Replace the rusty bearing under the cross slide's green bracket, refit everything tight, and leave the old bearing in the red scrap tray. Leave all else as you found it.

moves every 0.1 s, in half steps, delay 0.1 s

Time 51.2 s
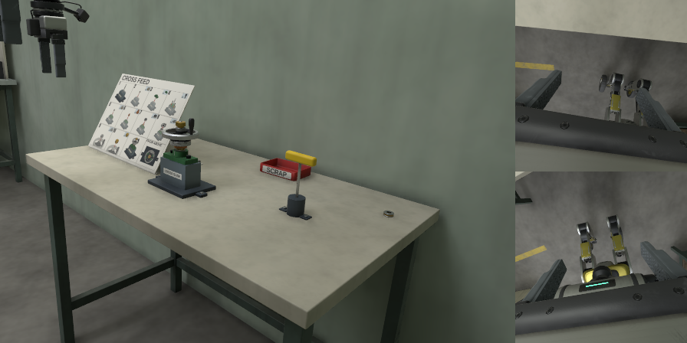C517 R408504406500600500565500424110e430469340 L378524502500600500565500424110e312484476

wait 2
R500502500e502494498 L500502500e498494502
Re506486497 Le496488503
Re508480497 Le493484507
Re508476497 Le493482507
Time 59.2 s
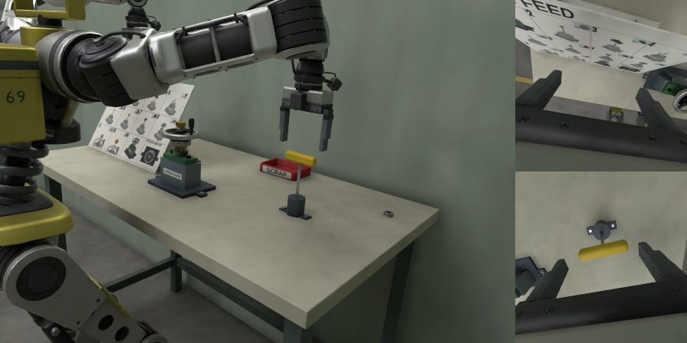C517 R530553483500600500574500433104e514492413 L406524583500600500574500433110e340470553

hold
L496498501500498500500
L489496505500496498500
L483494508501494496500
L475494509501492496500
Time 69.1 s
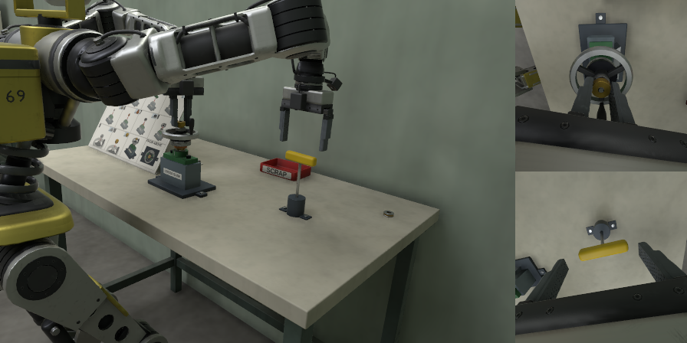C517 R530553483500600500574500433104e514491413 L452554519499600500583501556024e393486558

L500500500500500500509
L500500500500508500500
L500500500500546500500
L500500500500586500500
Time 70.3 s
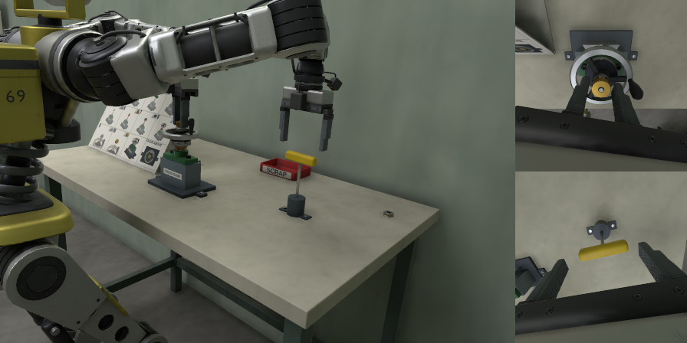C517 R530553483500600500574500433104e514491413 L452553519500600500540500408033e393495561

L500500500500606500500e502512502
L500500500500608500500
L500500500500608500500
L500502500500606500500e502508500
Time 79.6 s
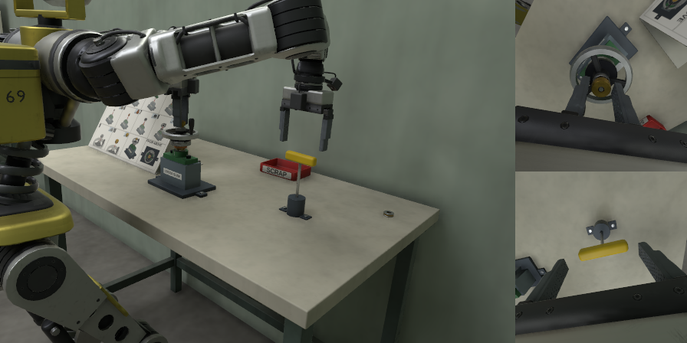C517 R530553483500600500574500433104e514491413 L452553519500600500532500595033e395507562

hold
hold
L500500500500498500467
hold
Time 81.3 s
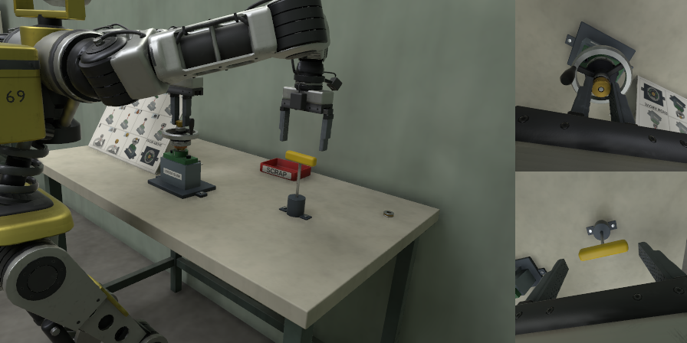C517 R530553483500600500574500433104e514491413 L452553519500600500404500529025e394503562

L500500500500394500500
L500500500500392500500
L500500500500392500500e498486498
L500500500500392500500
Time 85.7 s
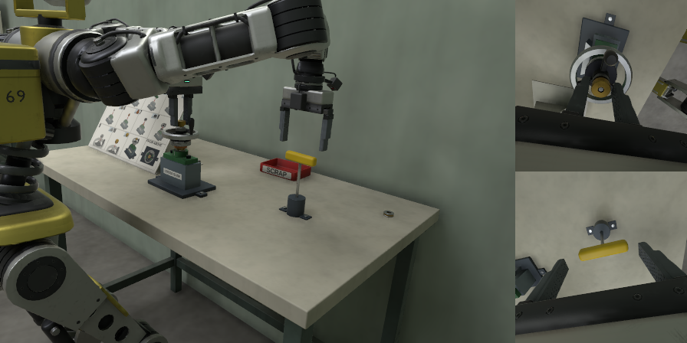C517 R530553483500600500574500433104e514491413 L452553519500600500421500438033e394500561

L500500500500608500500
L500500500500608500500
L500500500502608500500e502506500
L502502500502606500500
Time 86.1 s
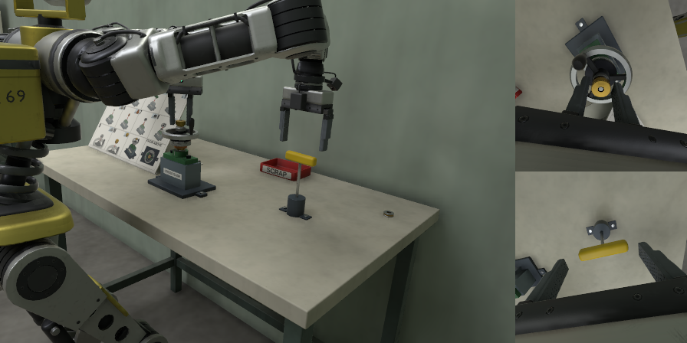C517 R530553483500600500574500433104e514491413 L452553519500600500401500515033e394503562

L502500500500606500500
L500500500500608500500e502510500
L498500500500608500500
L500500500500606500500
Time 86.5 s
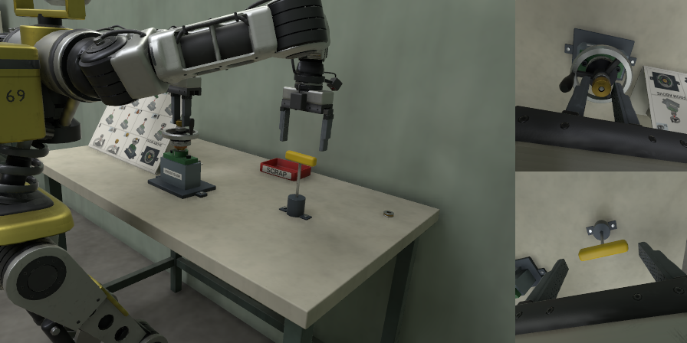C517 R530553483500600500574500433104e514491413 L452553519500600500443500582033e395505562

L500500500500606500500e500504500
L500500500500608500500
L500500500500600500500
L500500500500562500500
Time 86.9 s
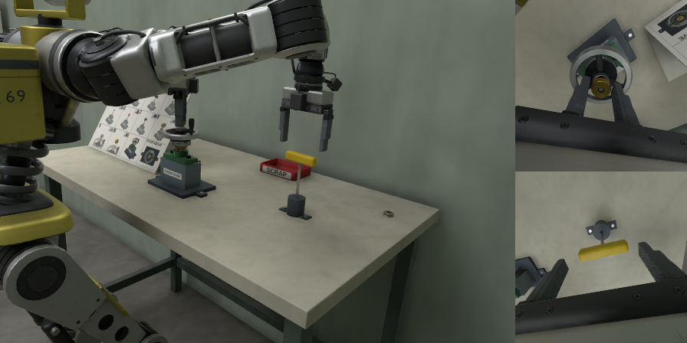C517 R530553483500600500574500433104e514491413 L452553519500600500520500598033e395507562

L500500500500522500500
hold
hold
L500500500500500500467
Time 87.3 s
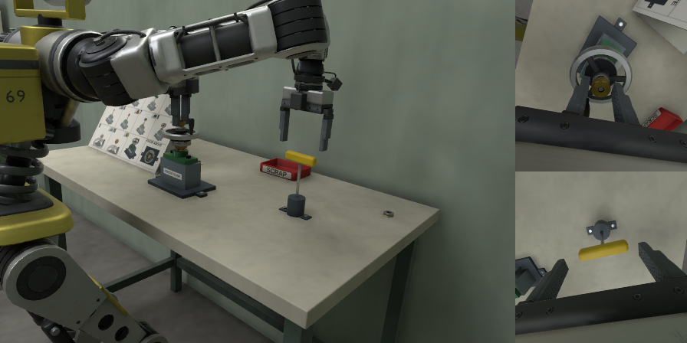C517 R530553483500600500574500433104e514491413 L452553519500600500537500593033e395507562

hold
hold
hold
L500500500500492500500
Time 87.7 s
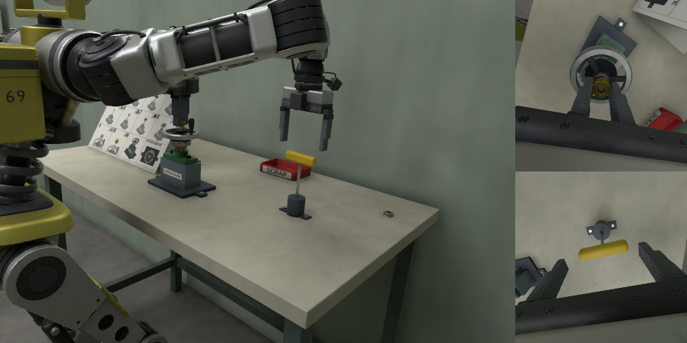C517 R530553483500600500574500433104e514491413 L452553519500600500537500593025e395507562

L500500500500454500500
L500500500500414500500e498488500
L500500500500396500500
L500500500500394500500
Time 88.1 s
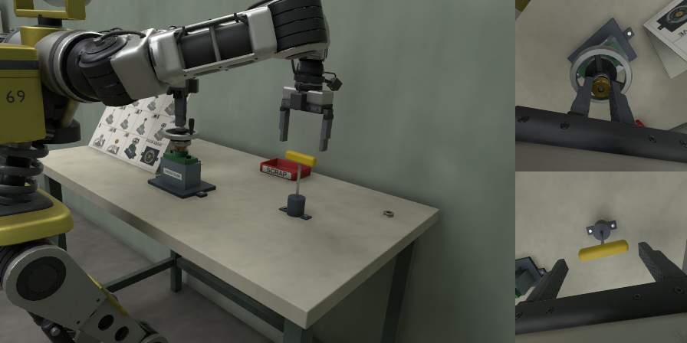C517 R530553483500600500574500433104e514492413 L452553519500600500485500599025e395506562

L500500500500394500500
L500500500500392500500e498488500
L500500500500392500500
L500500500500392500500
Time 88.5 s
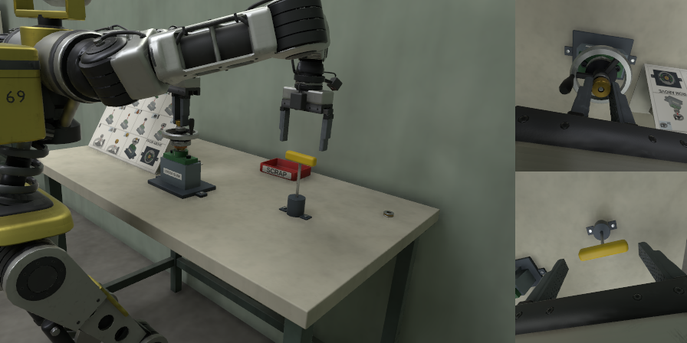C517 R530553483500600500574500433104e514491413 L452553519500600500418500557025e394504562

L500500500500394500500
L500500500500394500500e498488500
L500500500500392500500
L500500500500392500500
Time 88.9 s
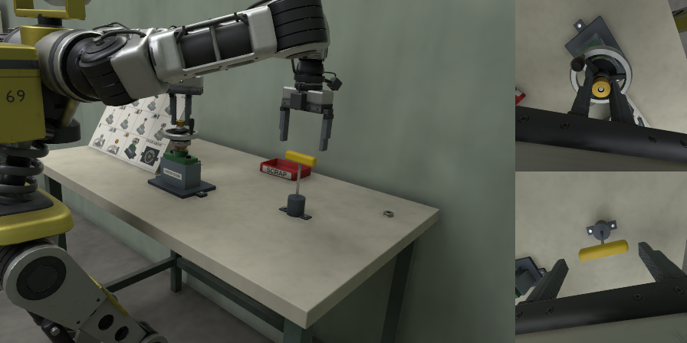C517 R530553483500600500574500433104e514491413 L452553519500600500402500480025e394502562

L500500500500392500500e496486499
L500500500500392500500
L500500500500394500500
L500500500500394500500e498484498
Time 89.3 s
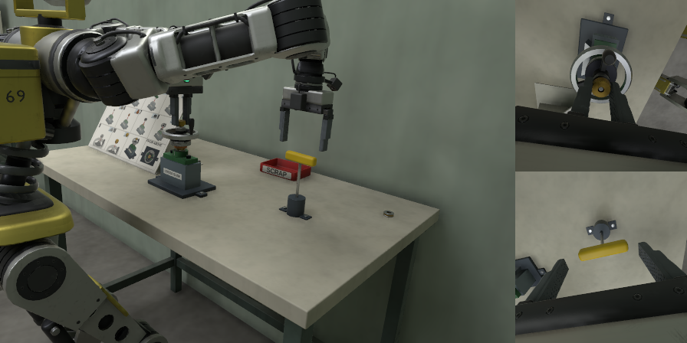C517 R530553483500600500574500433104e514491413 L452553519500600500447500415025e394499561

L500500500500392500500
L500500500500392500500
L500500500500392500500
L500500500500392500500e496484498
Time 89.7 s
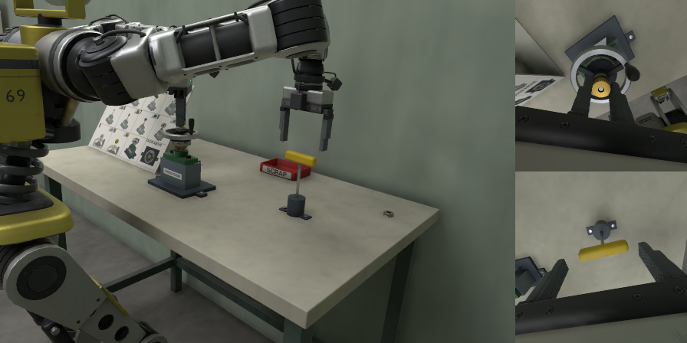C517 R530553483500600500574500433104e514491413 L452553519500600500525500403025e393497561

L500500500500394500500
L500500500500394500500
L500500500500392500500e497480496
L500500500500392500500
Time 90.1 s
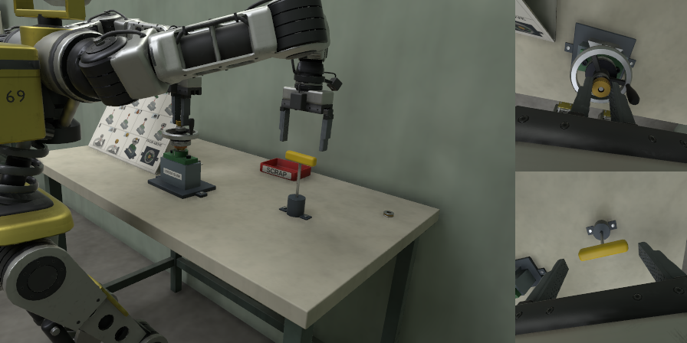C517 R530553483500600500574500433104e514491413 L452553519500600500588500452025e393493560

L500502500500392500500
L500502500500392500500
L500502500500394500500e499476492
L500502500500400500500
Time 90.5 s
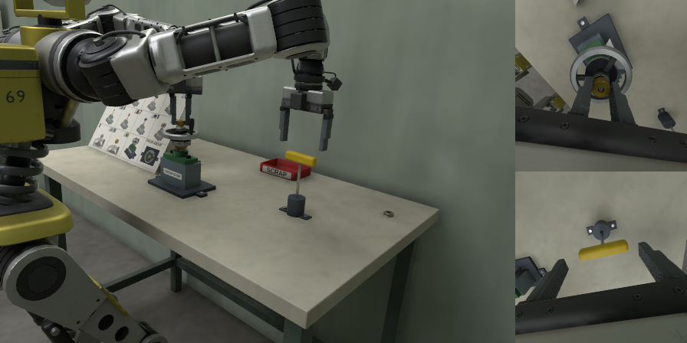C517 R530553483500600500574500433104e514491413 L452552519500600500595500530025e392488559

L500502500500438500500
L500502500500478500500
hold
hold
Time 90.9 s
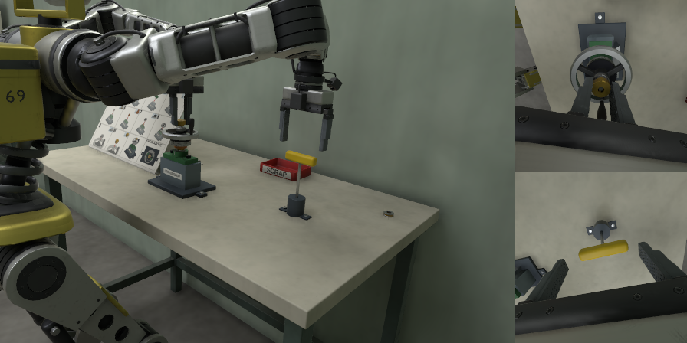C517 R530553483500600500574500433104e514491413 L452552519500600500583500556025e392487558

L500502500500502500510
L500502500500502500508
L500500500500508500500
L500498500500546500500
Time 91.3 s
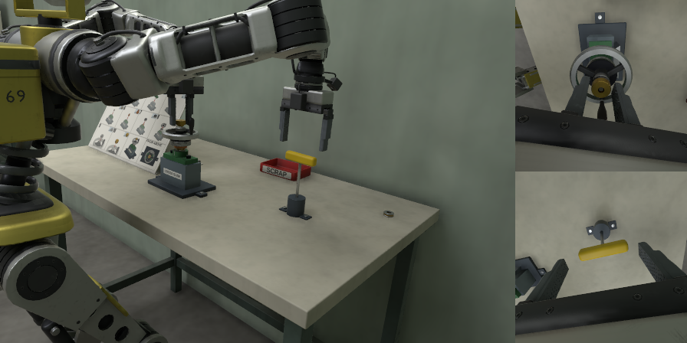C517 R530553483500600500574500433104e514491413 L452553519500600500584500554033e392487558

L500500500500586500500
L500500500500604500500
L500500502500608500500e501514504
L500500500500608500500
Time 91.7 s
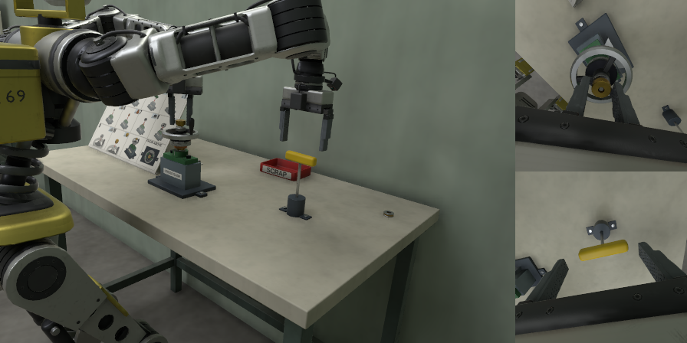C517 R530553483500600500574500433104e514491413 L452553519500600500599500484033e393491560

L500500500500608500500
L500500500500608500500
L500500500500606500500e502512502
L500500500500608500500
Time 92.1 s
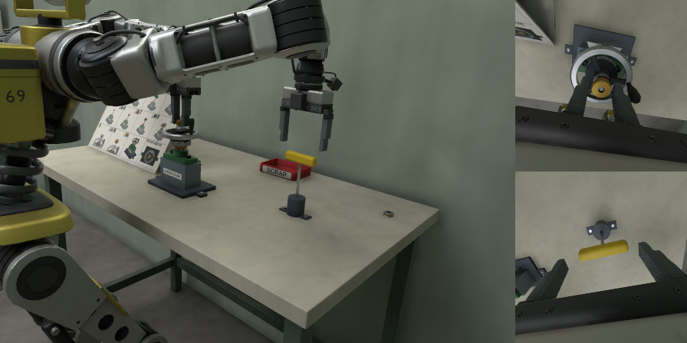C517 R530553483500600500574500433104e514491413 L452553519500600499557500418033e393495560

L500500500500608500500
L500500500500608500500
L500500500500608500500e502510502
L500500500500608500500
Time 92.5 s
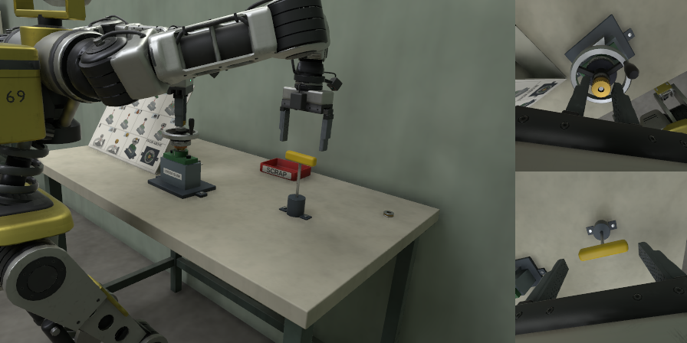C517 R530553483500600500574500433104e514491413 L452553519500600499478499402033e393498561

L500500500500608500500
L500502500500608500500
L502500500502608498500e502508500
L500500500500608498500
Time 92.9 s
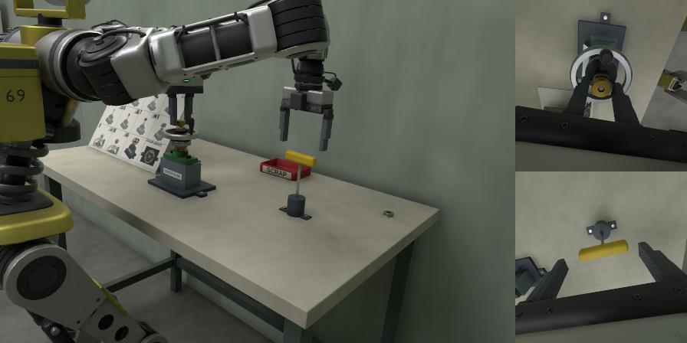C517 R530553483500600500574500433104e514491413 L452553519500600500414500449033e394501562

L500500500500608500500
L500500500500606500500e502508500
L500500500502606500500
L500500500502608500500
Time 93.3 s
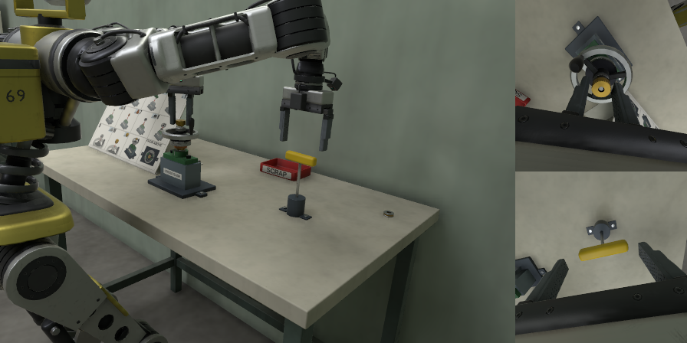C517 R530553483500600500574500433104e514491413 L452553519500600500404500527033e394503562

L500500500500608500500
L500500500500608500500e500504500
L500500500500608500500
L500500498500608500500
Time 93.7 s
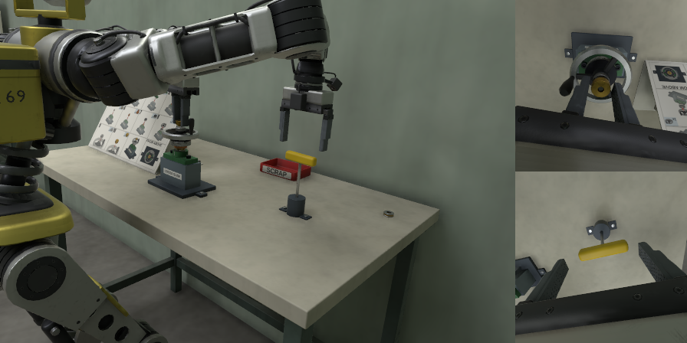C517 R530553483500600500574500433104e514492413 L452553519500600500454500589033e394505562

L500500500500600500500
L500500500500562500500
L500500500500522500500
hold
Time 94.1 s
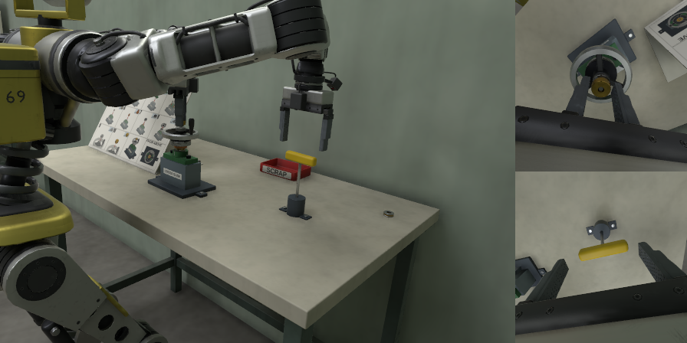C517 R530553483500600500574500433104e514492413 L452553519500600500501500600033e395507562

hold
L500500500500500500467
hold
hold
hold
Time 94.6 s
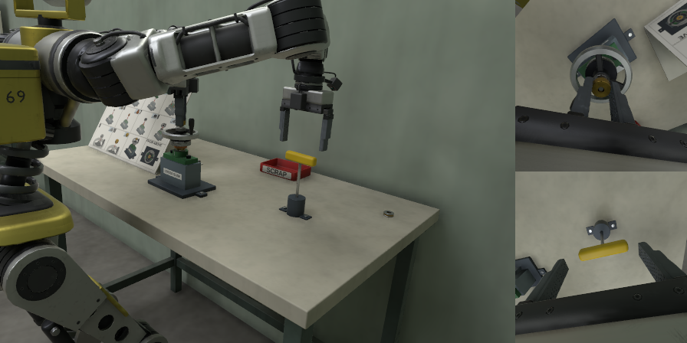C517 R530553483500600500574500433104e514492413 L452553519500600500501500600025e395507562

L500500500500492500500
L500500500500454500500
L500500500500416500500e498488500
L500500500500398500500
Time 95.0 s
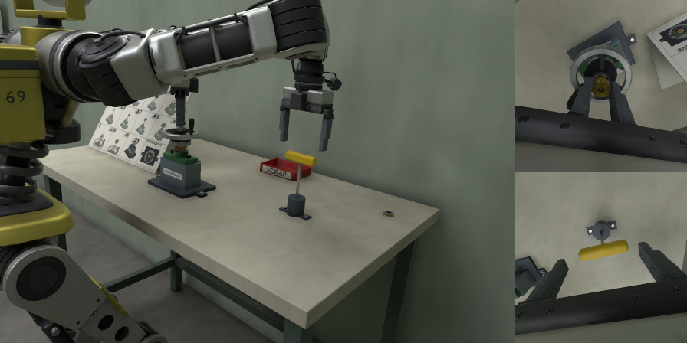C517 R530553483500600500574500433104e514491413 L452553519500600500468500595025e395506562

L500500500500394500500
L500500500500392500500
L500500500500392500500e498488500
L500500500500394500500
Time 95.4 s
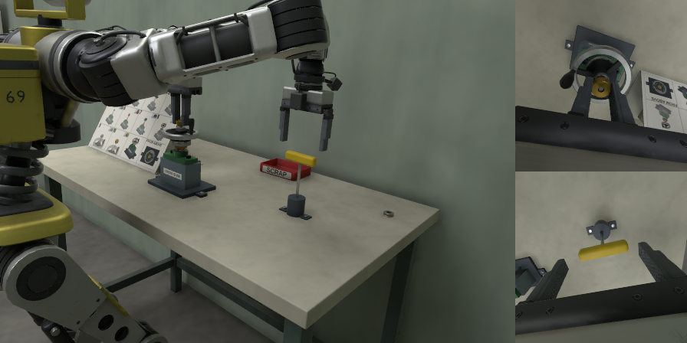C517 R530553483500600500574500433104e514491413 L452553519500600500409500542025e394504562

L500500500500394500500
L500500500500394500500e496484499
L500500500500392500500
L500500500500392500500
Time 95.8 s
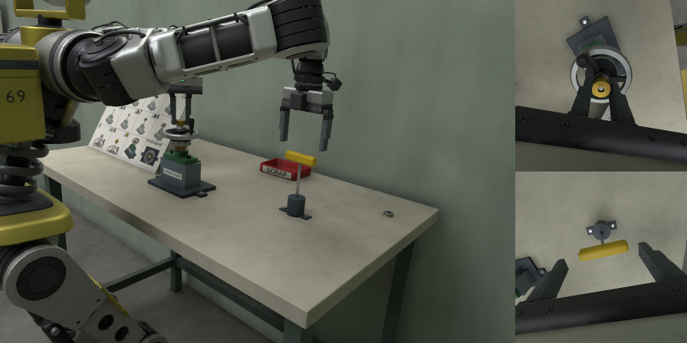C517 R530553483500600500574500433104e514492413 L452552519500600500407500464025e394501561

L500500500500394500500
L500500500500394500500
L500500500500394500500e498484498
L500500500500394500500
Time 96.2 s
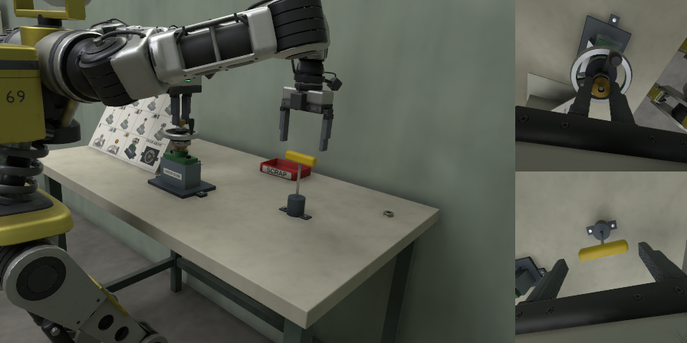C517 R530553483500600500574500433104e514491413 L452552519500600500461500408025e394499561

L500500500500392500500
L500500500500392498500e496484498
L500500500500394498500
L500500500500394500500
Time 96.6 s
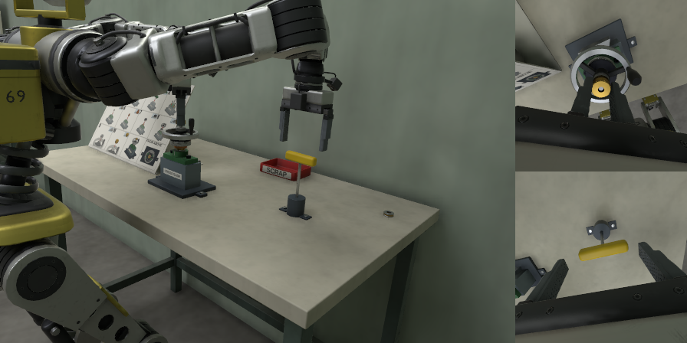C517 R530553483500600500574500433104e514491413 L452552519500600500540500408025e393496561

L500500500500394500500e499482496
L500500500500392500500
L500500500500392500500
L500500500500394500500e497480496
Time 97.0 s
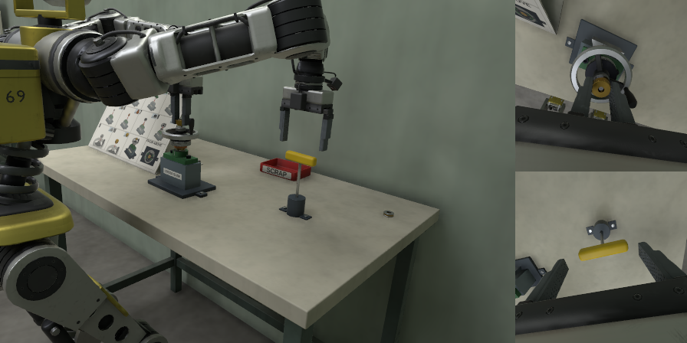C517 R530553483500600500574500433104e514491413 L452552519500600500594500466025e393492560

L500500500500394500500
L500500500500394500500
L500500500500400498500
L500498500500438498500
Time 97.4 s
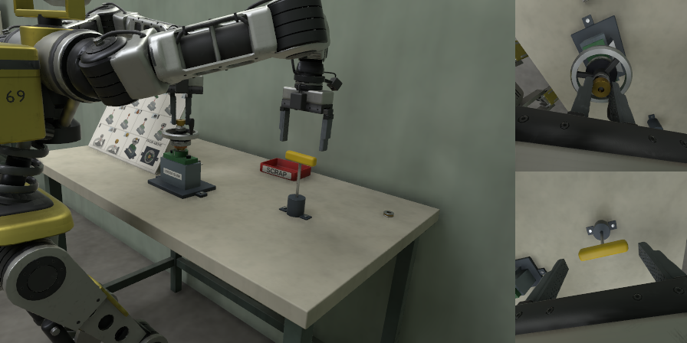C517 R530553483500600500574500433104e514491413 L452552519500600500591500542025e393488559

L500494500500478500500
hold
hold
hold
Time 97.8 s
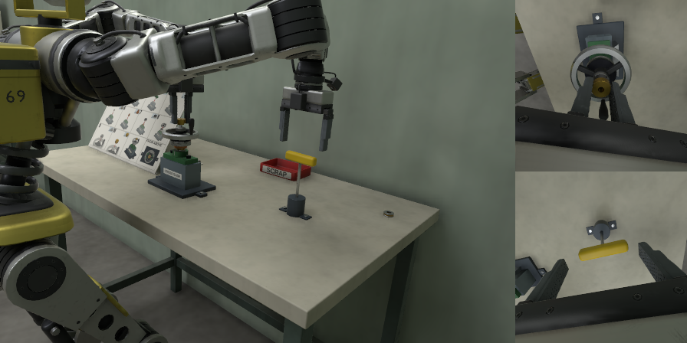C517 R530553483500600500574500433104e514491413 L452552519500600500586500551025e392488558

L500484500
L496472503500504500500
L479476522500518500500e468488510
L459490539500534500500
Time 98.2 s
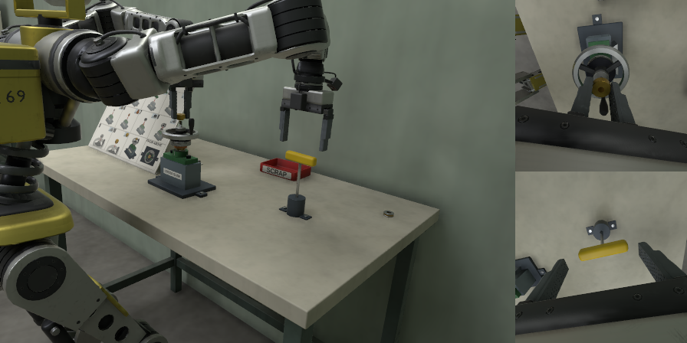C517 R530553483500600500574500433104e514491413 L450547521500600500589500545025e389486559

L443514553500546500500
L434536556500552502500
L433554554500554502500
L435564548500556500500
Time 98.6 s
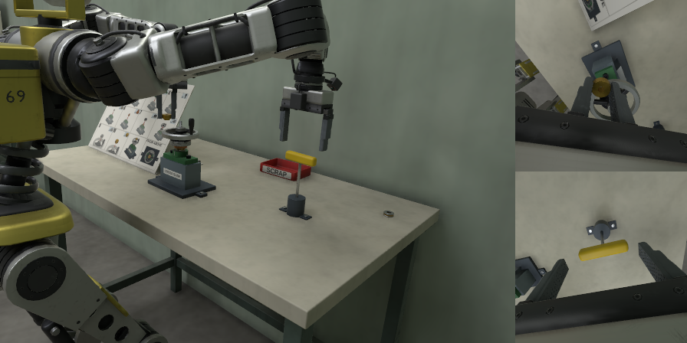C517 R530553483500600500574500433104e514491413 L437554532500600500600500509025e373493567

L439572539500556500500
L444578529500554500500e440540512
L449586518502554500500e453536508
L455590506502556500500
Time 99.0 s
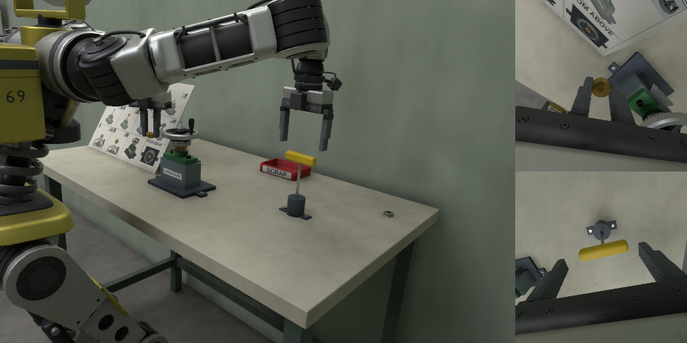C517 R530553483500600500574500433104e514491413 L424572539501600500595499468025e360503570

L463592493500556502500
L472588486500552500500
L483574488500536500500
L493556491500520500500
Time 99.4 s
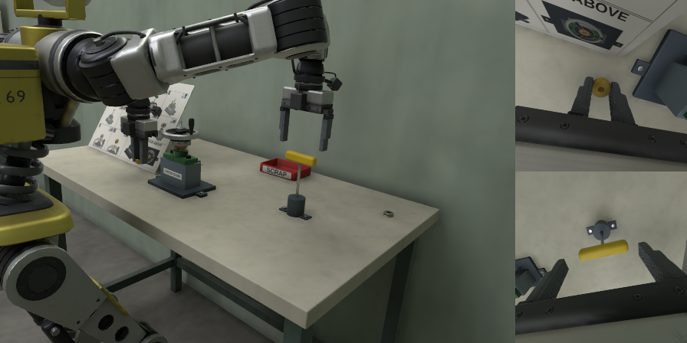C517 R530553483500600500574500433104e514491413 L417591537500600500577500436025e358512570

L499538496
L498524498
L500512500
L500504500
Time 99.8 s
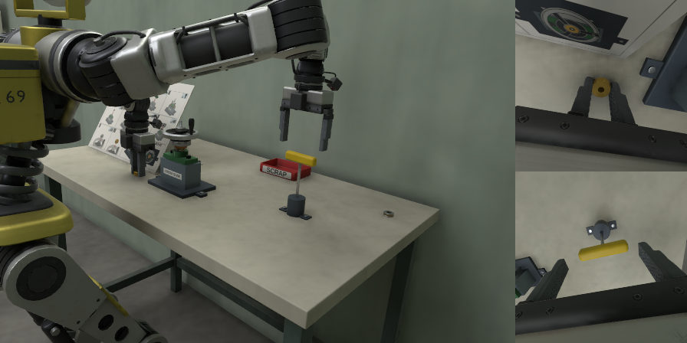C517 R530553483500600500574500433104e514491413 L417597536500600500575500434025e359515570

hold
hold
L500500500500500500515
hold
hold
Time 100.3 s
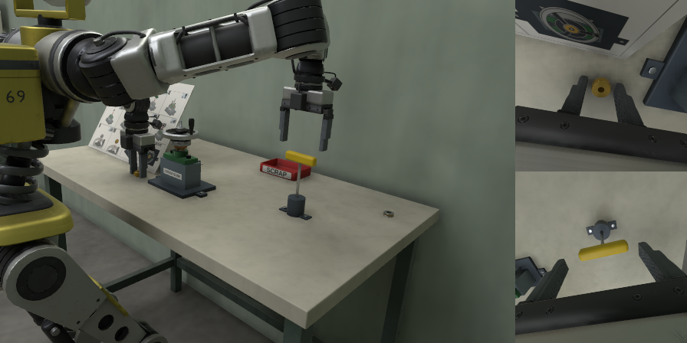C517 R530553483500600500574500433104e514491413 L417597536500600500575500434040e359515570

hold
L500488500e502486500
L500468500
L502438498
L508410497
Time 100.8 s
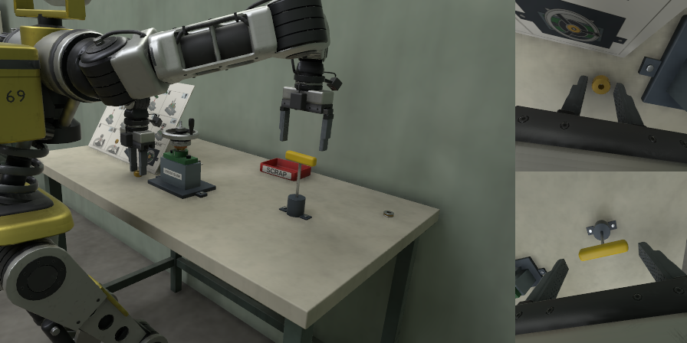C517 R530553483500600500574500433104e514491413 L417592536500600500575500434040e358511570

L517394492
L526394485
L539398479e535442492
L552404474
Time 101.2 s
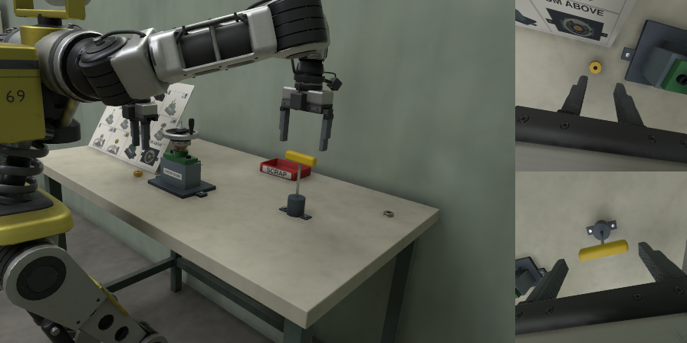C517 R530553483500600500574500433104e514491413 L422569534500600500575500434040e362500569

L562414470
L573426463
L584442458
L591462453e595470464
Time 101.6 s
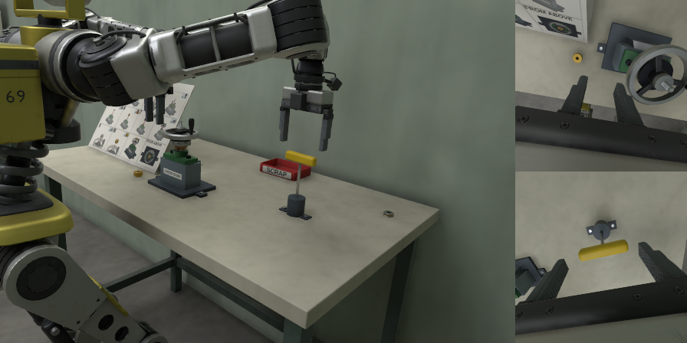C517 R530553483500600500574500433104e514491413 L436551527500600500575500434040e379491565

L580490458
L556520471
L530538486
L511540495
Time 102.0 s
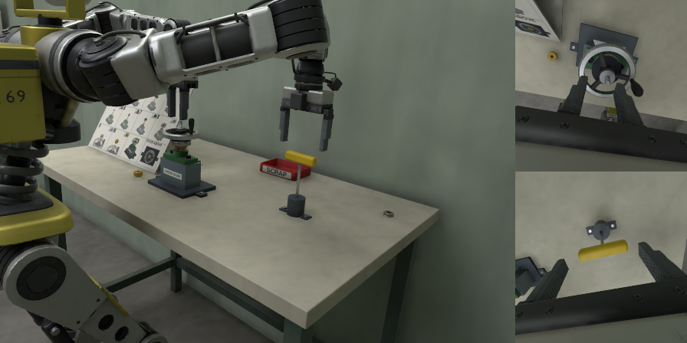C517 R530553483500600500574500433104e514491413 L451551519500600500575500434040e393490559

L502530500
hold
hold
L498500500
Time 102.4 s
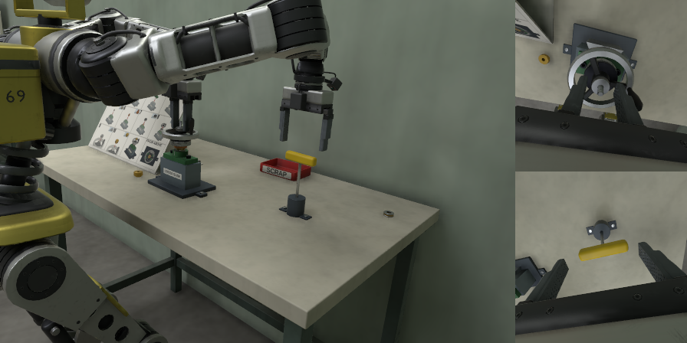C517 R530553483500600500574500433104e514491413 L452556519500600500575500434040e393492560

hold
L500500502500500500460
hold
L500500500
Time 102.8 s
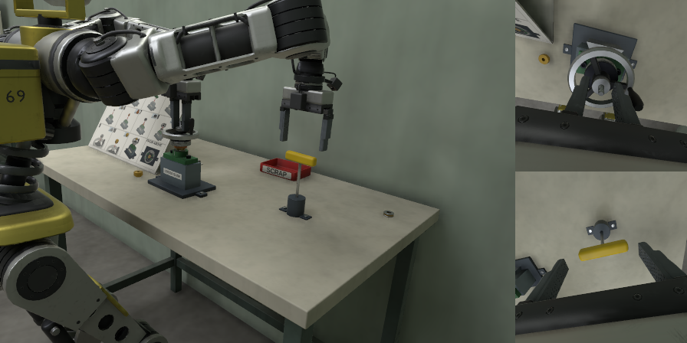C517 R530553483500600500574500433104e514491413 L452556519500600500575500434025e393492560

hold
L500490500
L500472500
L496460498
